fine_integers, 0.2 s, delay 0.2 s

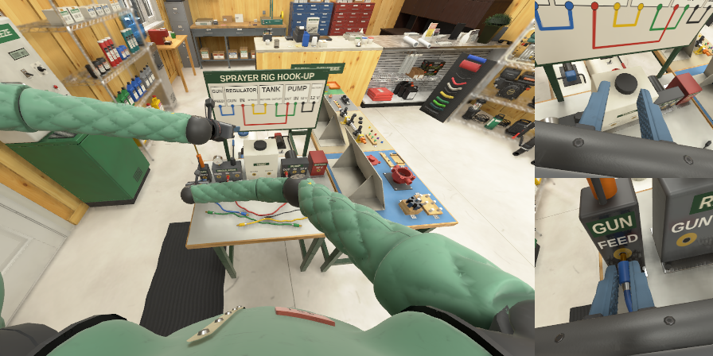R 813 352 60, 84 6 -54, 6 -100 0, 14. L 792 131 421, 80 -38 -47, -43 -90 0, 34. Base. Head -1 48. Camera 146 6 834, 66 -2 -75, -2 -100 0
81314,35225,6024,-27231,-871,-14970,1441,79176,13136,42112,24510,-5479,14748,3353,0,0,0,-225,8366

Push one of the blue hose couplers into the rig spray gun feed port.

82682,35372,6096,-27229,-877,-14981,44,79103,13156,42161,24507,-5477,14752,3353,3,-9,-1,-230,8365
